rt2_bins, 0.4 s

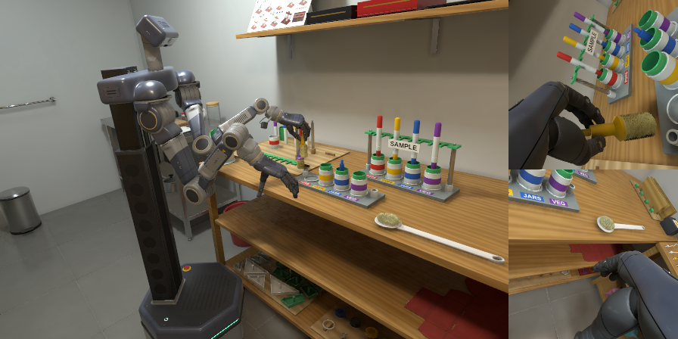R 481 -322 131, 0 0 -100, 100 0 0, 96, tips 15 -12 123, 21 106 124, 4 106 125, -13 107 122, -28 104 102. L 598 120 186, 39 27 -88, -89 36 -29, 11, tips 14 -33 124, 24 -59 126, 6 -58 125, -10 -43 56, -22 -41 51. Base. Camera 520 -1315 602, -10 93 -36, 99 7 -9

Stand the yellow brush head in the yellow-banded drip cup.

0 128 128 128 128 128 128 0 128 128 128 128 128 128 128 128 128 128 128 128 128 128 128 150 89 141 182 126 115 255 128 128 128 128 128 128 128 128 128 128 128 128 128 128 128 128 128 128
